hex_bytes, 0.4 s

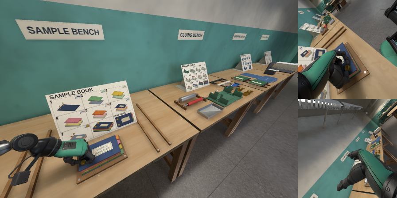R 302 -122 93, -52 -8 85, 84 -20 50, 96, tips 15 -12 123, 21 106 124, 4 106 125, -13 107 122, -28 104 102. L -277 470 225, 1 100 1, -90 1 -44, 4, tips 10 -33 107, 25 -60 108, 6 -45 69, -10 -41 62, -21 -40 56. Base. Camera 1337, 1 53 85, 100 -1 0

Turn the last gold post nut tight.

800800800800800800000800800800800800800800800800800800800800800800800800800800800800F257A189182F85F77B832800800800800800800800800800800800800
